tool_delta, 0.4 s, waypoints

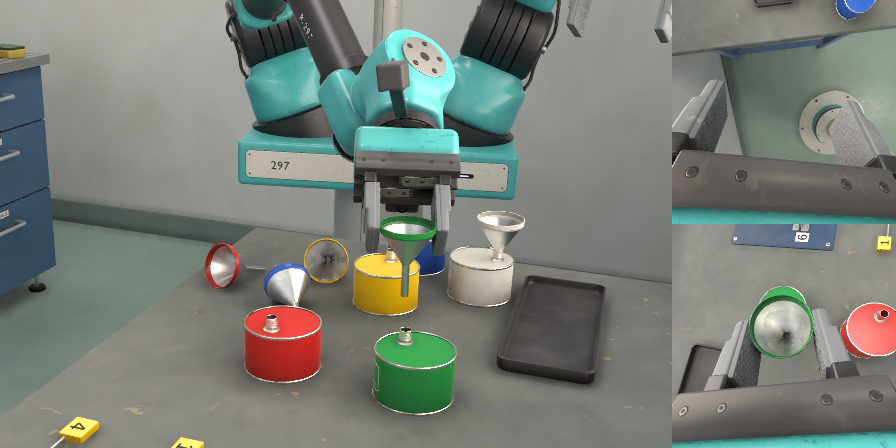R 69 255 744, -2 57 -82, -100 -1 2, 48. L 340 104 1083, -26 88 -41, -82 3 58, 94. Camera 382, 1 32 95, 100 -3 0

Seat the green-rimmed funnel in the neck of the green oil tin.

R510500536500501500491
